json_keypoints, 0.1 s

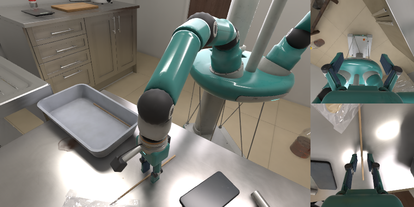R 503 -598 15, 0 0 -100, -87 -50 0, 28. L 437 -37 280, 0 0 -100, 0 -100 0, 96. Camera 769 -666 465, -77 19 -61, 20 98 6
{"right": {"points": [502.8, -597.6, 135.2, 523.7, -585.7, 15.2, 482.0, -609.5, 15.2]}, "left": {"points": [437.4, -36.6, 399.7, 437.4, -94.7, 279.8, 437.4, 21.3, 279.7]}}

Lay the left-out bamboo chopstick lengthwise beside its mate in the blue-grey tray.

{"right": {"points": [502.4, -597.4, 132.8, 518.9, -587.8, 12.8, 485.9, -606.7, 12.8]}, "left": {"points": [437.6, -37.2, 399.5, 437.6, -95.2, 279.5, 437.6, 20.8, 279.5]}}
